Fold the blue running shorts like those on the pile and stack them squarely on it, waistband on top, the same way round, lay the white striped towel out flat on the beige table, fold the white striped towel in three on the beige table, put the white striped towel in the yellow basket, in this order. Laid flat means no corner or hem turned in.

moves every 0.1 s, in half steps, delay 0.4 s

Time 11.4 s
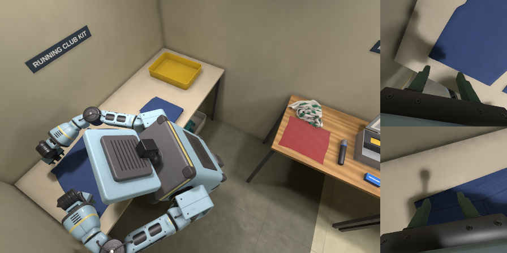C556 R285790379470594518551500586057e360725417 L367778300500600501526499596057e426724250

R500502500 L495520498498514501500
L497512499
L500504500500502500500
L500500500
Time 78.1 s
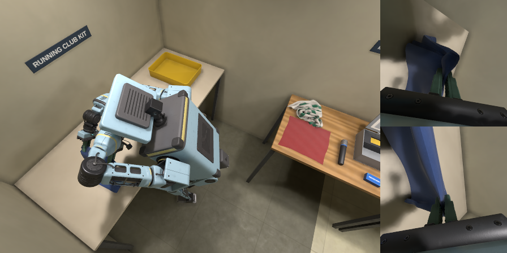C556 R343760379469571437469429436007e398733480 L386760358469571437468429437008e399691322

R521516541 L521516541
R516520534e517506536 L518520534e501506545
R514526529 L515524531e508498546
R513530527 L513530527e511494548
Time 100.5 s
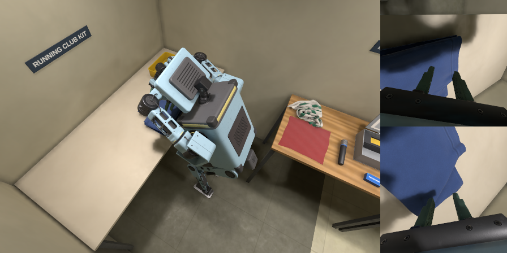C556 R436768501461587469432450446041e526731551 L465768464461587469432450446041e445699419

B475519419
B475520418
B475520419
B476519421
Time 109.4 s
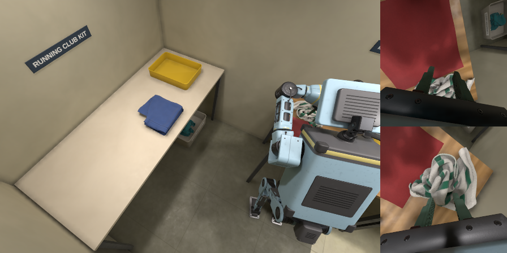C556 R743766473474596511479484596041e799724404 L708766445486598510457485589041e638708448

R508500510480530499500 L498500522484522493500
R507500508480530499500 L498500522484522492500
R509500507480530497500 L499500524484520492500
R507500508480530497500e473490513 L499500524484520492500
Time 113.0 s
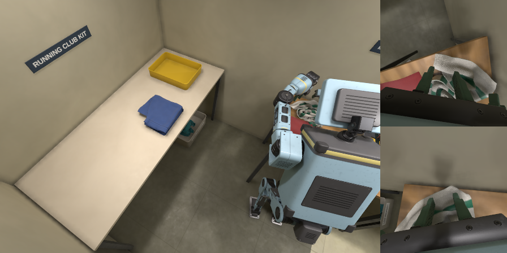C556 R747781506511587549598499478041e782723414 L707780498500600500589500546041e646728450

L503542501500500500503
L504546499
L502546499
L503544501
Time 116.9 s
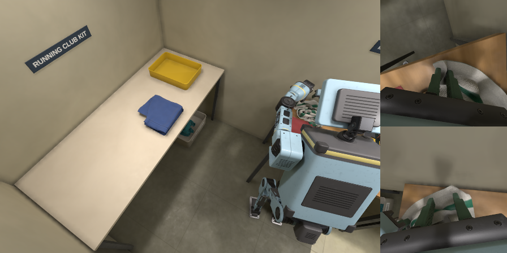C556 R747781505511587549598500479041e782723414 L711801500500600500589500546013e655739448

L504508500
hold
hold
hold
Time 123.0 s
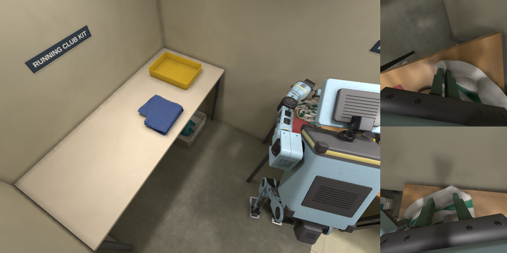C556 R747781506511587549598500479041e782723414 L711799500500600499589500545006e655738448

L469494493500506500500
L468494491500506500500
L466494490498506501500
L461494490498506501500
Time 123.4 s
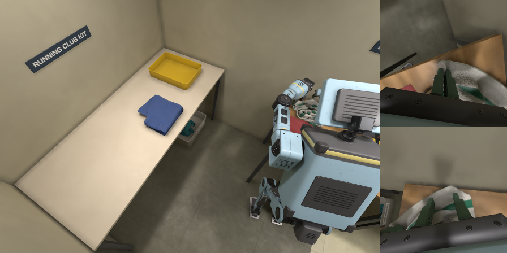C556 R747781506511587549598500479041e782723414 L706796499500600500591500542004e645736451

L461496490500506500500
L463498489500506500500
L466500490498506501500
L471500492
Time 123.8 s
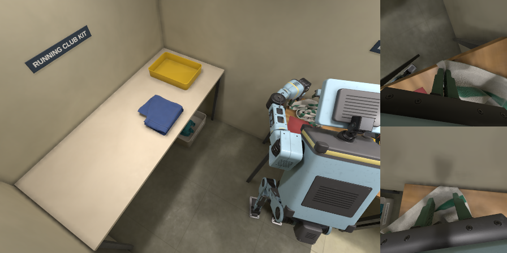C556 R747781506511587549598500479041e782723414 L698794497500600500593500538004e635735453

L479500496500504500500
L488500498
L497500499
hold
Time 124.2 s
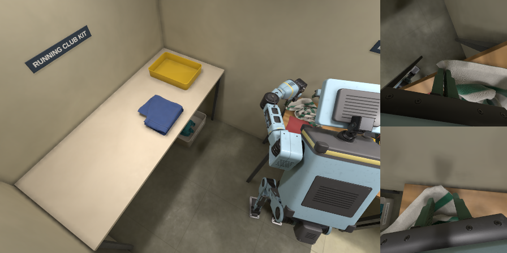C556 R747781506511587549598500479041e782723414 L691794495500600500594500535004e628735453

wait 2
L499500498
L495500493
L490498487500498500500
L485498480
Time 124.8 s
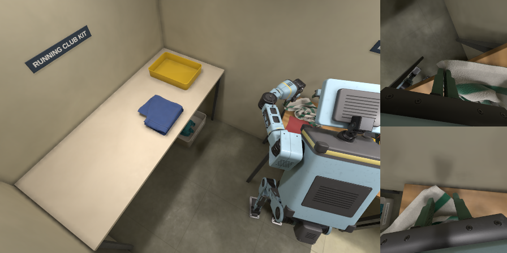C556 R747781506511587549598500479041e782723414 L689794495500600500594500534004e624735453

L482498473498496501500
L482498471498496501500
L482498471500496500500
L482498471501496502500
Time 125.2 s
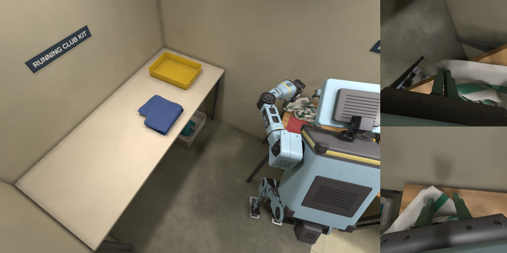C556 R747781506511587549598500479041e782723414 L688794492500600500594500535004e622735453

L481498473499496503500
L483498474498496501500
L485498478
L489498483500498500500
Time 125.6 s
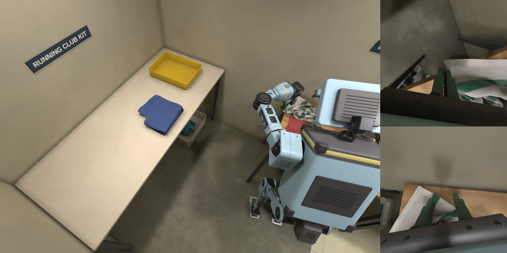C556 R747781506511587549598500479041e782723414 L684793486500600500593500538004e615735452

L493500488500498500500
L495500493
hold
hold
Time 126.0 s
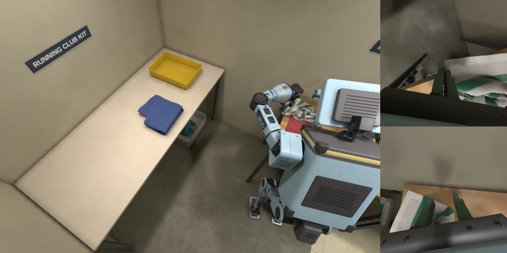C556 R747781506511587549598500479041e782723414 L680793481500600500592500540004e610734451

hold
hold
R490500496500494500500 L500498496500496500500
R477500492498486501500 L501494493500494500500
R465500488498478501500e500494500 L500492489500492500500
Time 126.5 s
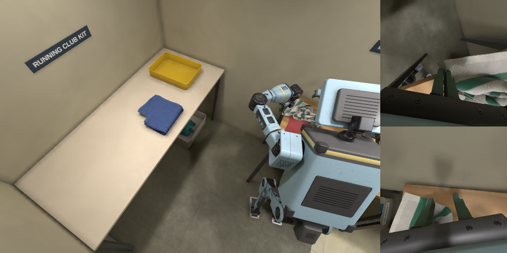C556 R747781506511587549598500479041e782723414 L680793480500600500591500541004e608734451

R457502485498472501503 L499490487500490500500
R455500486498470501500 L500490485500488500500
R456502488496470500500 L501492487500488500500
R458502491496470500500 L501492487500490500500
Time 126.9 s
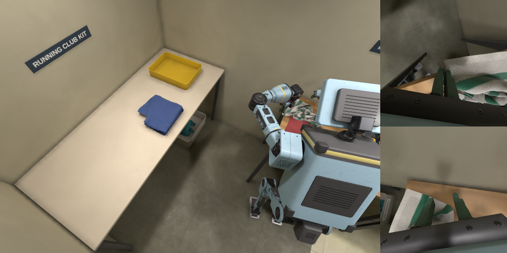C556 R743781504506587549599500488041e782723414 L680792478500600500590500544004e608734451

R461500494496470501500 L501492487500490500500
R464500497498468501500 L504492488500488500500
R468500502498470501500 L504492488500488500500
R471502508498470501500 L502494488500490500500
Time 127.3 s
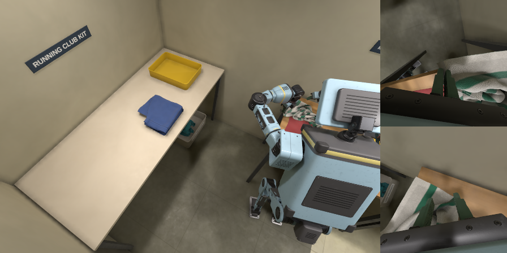C556 R733782501495588547599500511044e782724414 L680790475500600500586500551004e607733451

R473504509497470499500 L502496488500490500500
R473508509497470499500 L504496488500490500500
R474512510499470498500 L504496488500490500500
R474514510499470498500e470514512 L504496488500490500500
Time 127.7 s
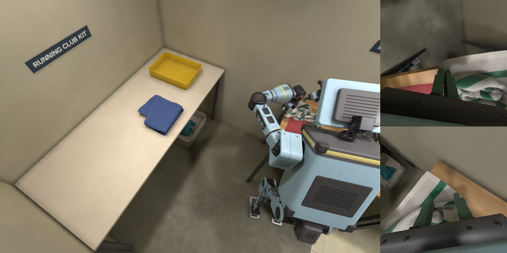C556 R726782502484589543594500534044e779727415 L680788473500600500581500558004e606732451

R474516510499470498500e470514510 L502496488500492500500e500492500
R474516510500470500500 L503496490500492500500
R476518510498470501500 L504496490500490500500
R480520510497474499500 L504498490498490501500
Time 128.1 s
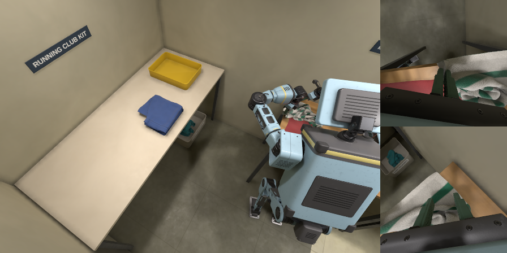C556 R720784504476590537584500554044e774730418 L681787470500600500577500564004e606732451

R482518509499476498500 L503498492500492500500
R486514508499482498500 L504498494
R489510504500488500500 L502500495500496500500
R494504502500492500500 L501500497
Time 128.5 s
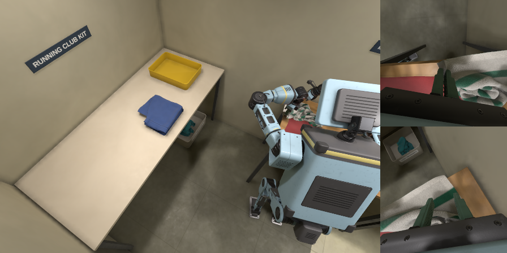C556 R716787506469590531572501570044e768734419 L682787468500600500573500568004e606731451

hold
hold
hold
R496506501502498499500
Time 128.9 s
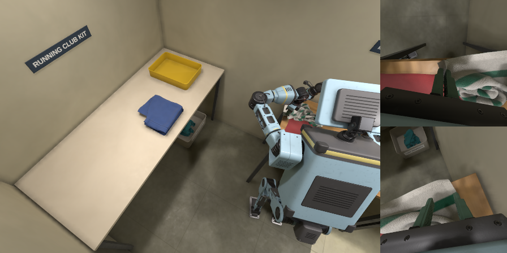C556 R713790507466590526562500578044e759737421 L682786467500600500571500571004e607730451

R491514504502496499500
R483522507501492502500
R482524509501490502500
R480526510500490500500
R481526507500490500500
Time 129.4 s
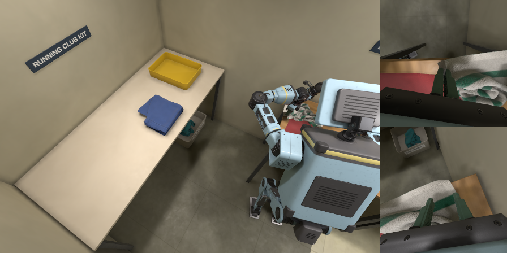C556 R712791507466590526561500579044e758738421 L682786467500600500571500571004e607730451

R484520502500492500500
R491514499502496499500
R496506501502498499500e488500496
Re486496497
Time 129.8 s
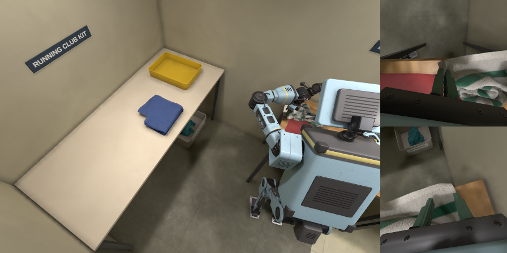C556 R709796509464590524556500583044e749741421 L682786467500600500571500571004e607730451

R498498501
hold
hold
hold
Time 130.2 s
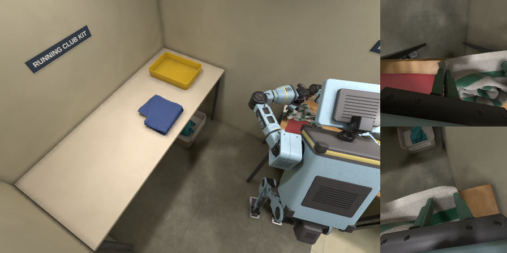C556 R707799510463590523553499585044e739742421 L683786467500600500571500571004e607730451

hold
hold
R500502500e488502498
hold
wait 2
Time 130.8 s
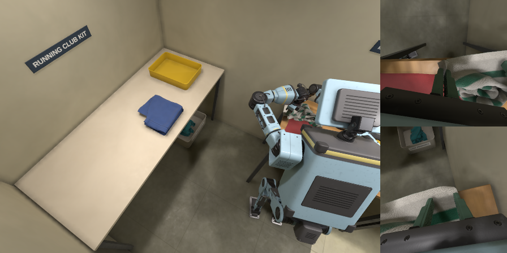C556 R707799510463590523553499585044e739742421 L682786467500600500571500571004e607730451

R502500499e525498503 L504500499 B500500501
R510500498500502500500 L508500499500502500500 B500501503
R525500497 L516500498 B501502507
R531500492501504502500 L525500497500504500500 B501502511
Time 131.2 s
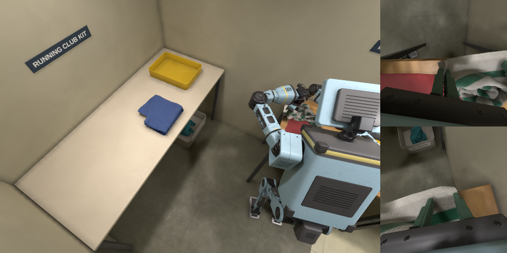C556 R707799510463590523553499585044e738742421 L682786467500600500571500571004e607730451

R535500490500506500500 L528500495500504500500 B501503513
R541500490500506500500 L533500495500506500500 B502503515
R541498490500506500500 L533500495500506500500 B502503516
R541500490498506501500 L533500495500506500500 B502503515
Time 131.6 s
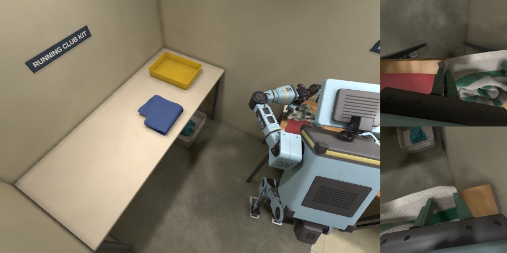C556 R707799510463590523553499585044e746741422 L683786467500600500571500571004e607731451

R539500491498506501500 L530498494500504500500 B501503514
R531500492500504500500 L525500497500504500500 B501503512
R521500494e525492497 L516500498 B501502508
R514500497500502500500e514490498 L508500499 B501501505
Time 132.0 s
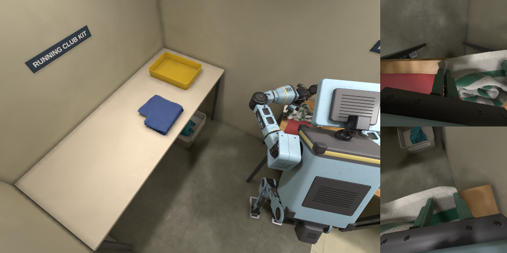C556 R707799510463590524553499585044e756739426 L683787467500600500571500570004e607731450

hold
L502500499
hold
hold
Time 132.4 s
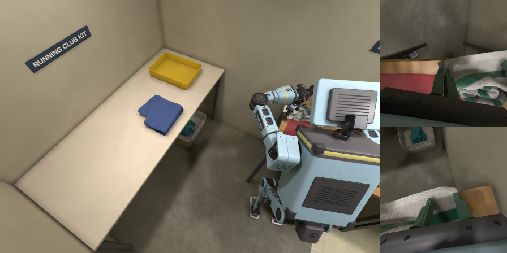C556 R706799510463590523552499585044e760738428 L682786467499600500571501571004e607731449

hold
hold
hold
hold
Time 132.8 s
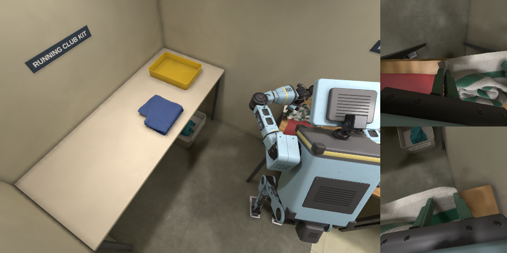C556 R706799510463590523553500585044e761737428 L682786467499600500570500571004e607731449

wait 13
R498504501
R498506501
R496506501
R496506501
R496508501
hold
R498508501
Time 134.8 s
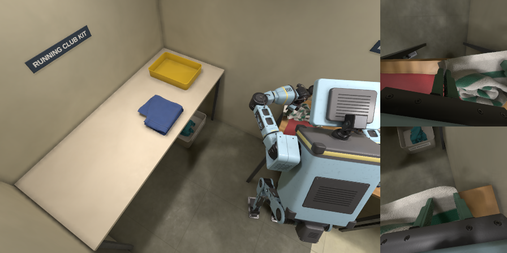C556 R706800510463590523553500585044e760738429 L682786467499600500570500571004e607731449

hold
hold
R497508499500500500493
R496508495
R495508493500500500493
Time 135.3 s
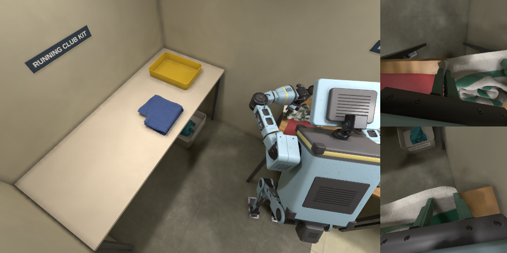C556 R706800510463590524553499585044e759739429 L682786467499600500570500571004e607731449

R494508491
R496508491497500499492
R494508491
R494510491500500500493
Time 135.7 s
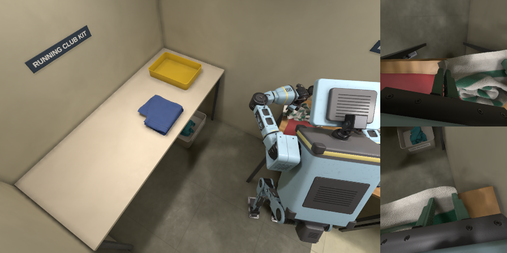C556 R705800510463590524553499585030e760738429 L682786467499600500570500571004e607731449

R494508491
R496508491497498499494
R494510490497498499500
R494510491500500500495
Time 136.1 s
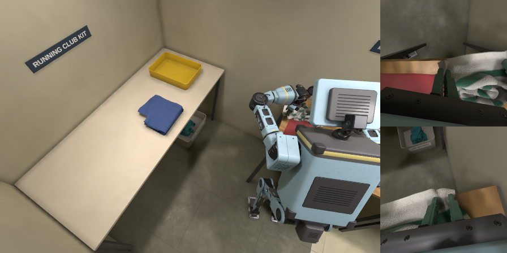C556 R704800508463590524553499585015e761738428 L682786467500600500570500571004e607731449

R497510493
R498510494497500499500
hold
hold
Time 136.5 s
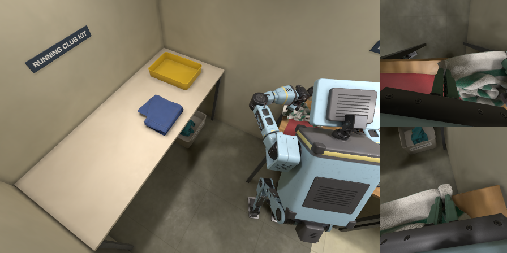C556 R703800507463590524553499585005e762738428 L682786467499600500570500571004e607731449

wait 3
R501498497497500499500 L499498503503500503500
R504484499497502497500 L499494503507498508500
R508466499496506495500 L497490503512498513500
R513452499496508495500 L498486505515498516500
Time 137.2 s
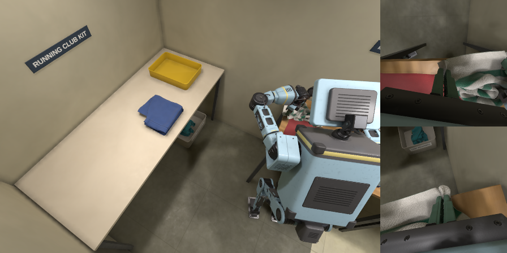C556 R703800506463590524553499585004e762737428 L682786467499600500570500571004e607731449

R514448498496508495500 L498482505518498517500
R516450498495506493500 L499480507517498515500
R518448497495506493500 L499478507515498516500
R518448497496508495500e503460497 L500474506515498516500
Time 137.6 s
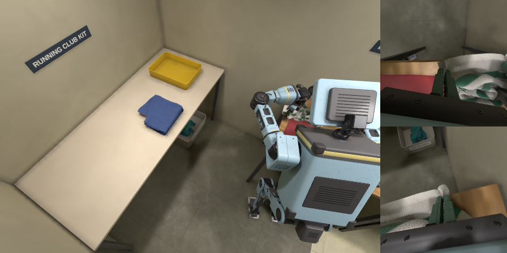C556 R704795506466591523555500583004e763733428 L682785467493600506570501571004e611728449

R520450496497510497500 L502474506514502514500
R522452495499514498500 L502472506512506513500
R524452495503516501500 L505468507510510509500
R528454495506518504500 L508464510507514506500
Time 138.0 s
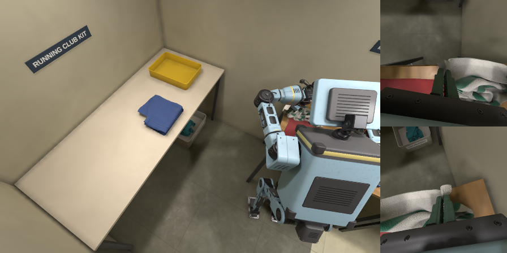C556 R707785506470593521559500581004e763728428 L681781469483597517569500572004e615724449

R532454494507520506500 L511458511506514504500
R535452490507520506500 L513454512506516504500e515454490
R537454489506520504500 L516452513507516506500e516444485
R539456489506520504500 L517448515507516506500e516456487
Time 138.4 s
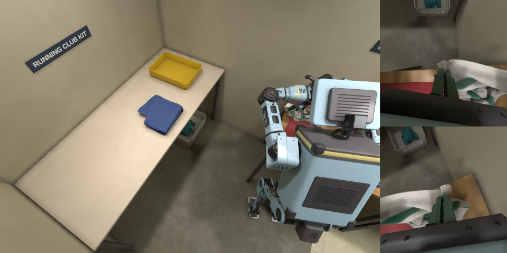C556 R713773504473593525568500574004e770719425 L682774470475593528573500568004e619717448

R538456487504520505500 L517448515506516504500e511468489
R538452487504520505500 L517446515506516504500
R535452486506520504500e533466469 L515446516506516504500
R531452485507520506500e530466468 L515446516508518503500
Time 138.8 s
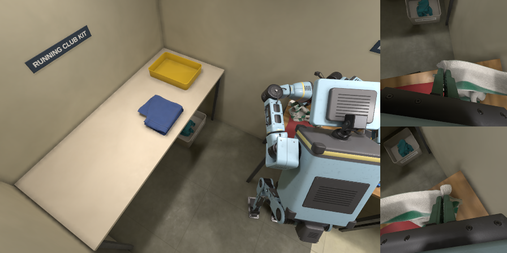C556 R720764503474591533577499564004e777713421 L685765473475591534580500560004e622710446

R529452486506518504500 L515448516508518503500
R525450488508518503500 L513450516508516503500
R523448488508518503500 L512448514508518503500
R523448488507518501500 L512448514508518503500
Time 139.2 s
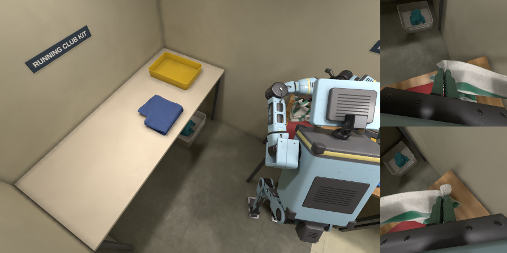C556 R729753499477588541587500550004e787705413 L689752476477588542587500549004e625702443

R523446488507518501500e511468474 L514446514508518503500
R522446489507516501500 L514448514507518501500
R520446490507518501500e510486483 L514446514507518501500
R520446490507518501500e514498486 L512446514508518503500
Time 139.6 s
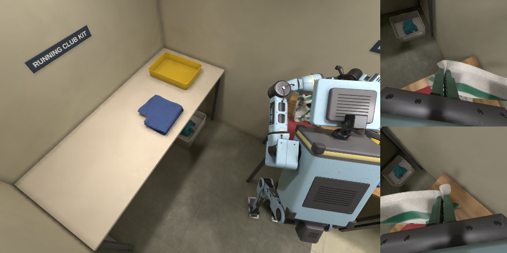C556 R733743497480585548592500539004e791701409 L691742479480585549592499539004e626698442

R520446490507518501500e513500488 L513444516508518503500
R520444490507516501500e512502493 L513444516507518501500e503488492
R516450491507516501500e507504497 L512450513507516501500e502492495
R512458493507514501500 L509458511507514501500
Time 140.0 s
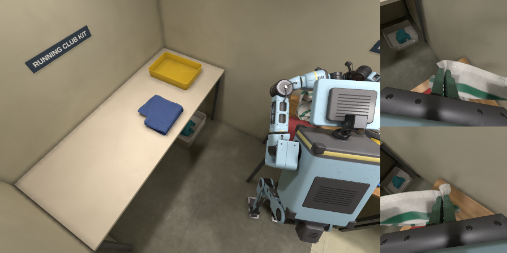C556 R739730494486582556597499525004e794696403 L695729483486581556597499524004e627692438

R509466494504510500500 L508466510504510500500
R507472495503508501500e499498498 L505474507504508500500
R504486499 L503486503
hold
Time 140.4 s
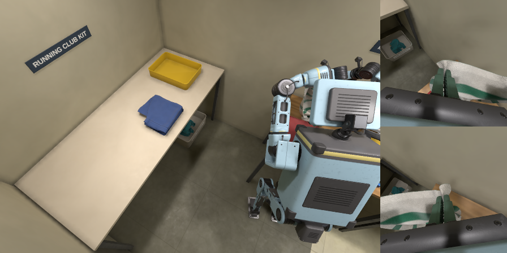C556 R743718492492578562599500513004e795696402 L697717486492578562599500512004e627690437

hold
hold
hold
hold
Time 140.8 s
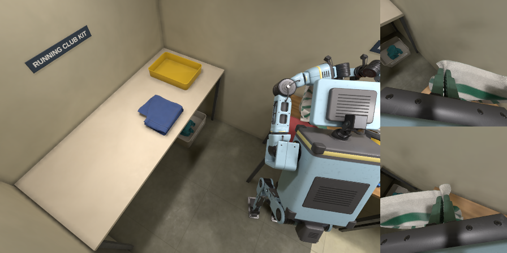C556 R744714491495577563600500508004e795696401 L698713487495576564600500508004e628689436

hold
hold
hold
hold
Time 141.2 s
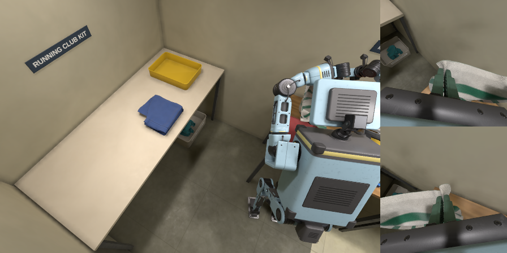C556 R744714491495577563600500509004e795696401 L699713487495576564600500508004e628689436

hold
hold
hold
hold
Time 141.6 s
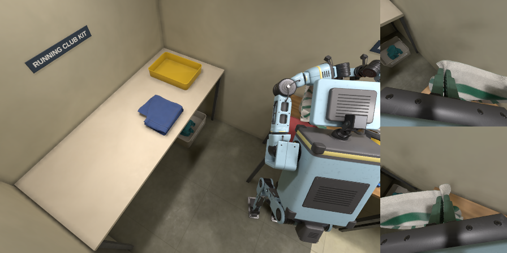C556 R744714491495577563600500509004e795696401 L699713487495576564600500508004e628689436

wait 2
R500498500502502499500 L500498500
R502486499 L499488503502502499500
R502472499504504500500e498498501 L498474505504504500500
R503456497509506501500e497500503 L497458508506506500500
R503448497511508500500e494492500 L497448510507508501500
R503442497509508501500e490490502 L497446510509508501500
R502440495509508501500e489492504 L497444510511508500500
R502444495511508500500 L496444510511508500500
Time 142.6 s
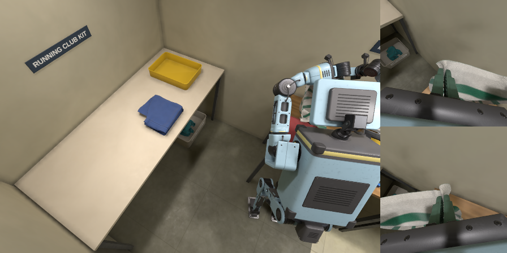C556 R744711491496576565600500507004e795695401 L698710488496575566600500507004e627688436

R501444497511508500500e486488503 L497444508509508501500
R499440498511508500500e483490507 L497444508509508501500
R499444496510508498500e481486506 L497446508509508501500
R499442496510508498500e482486503 L496444506510508498500
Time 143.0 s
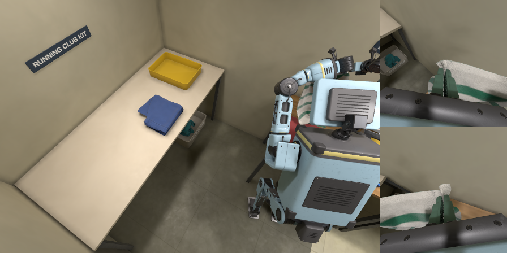C556 R745697490499571571600500501004e793693402 L698697490500570571600500501004e627683432

R496442495511506500500e481488506 L495444504510506498500e501492493
R496442495513506499500 L495442504513506499500e506498498
R496444495513506499500 L496444506513506499500e505494496
R496442495513506499500e479482502 L495442504513504499500e506492493
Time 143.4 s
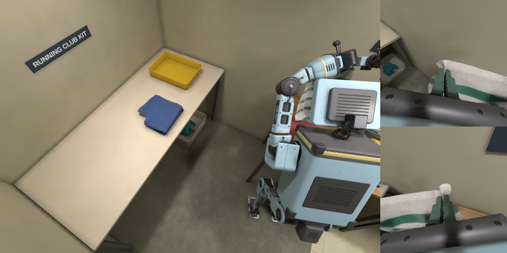C556 R745685489504565576600499495004e789690403 L697685492504566575600500495004e627680429

R493442494512506497500e475490508 L494442502513506499500e507494495
R493444494510506498500 L494446502513506499500e505494496
R491444495511504500500 L493444503512504497500
R491448493513504499500e478484500 L494448500510504498500
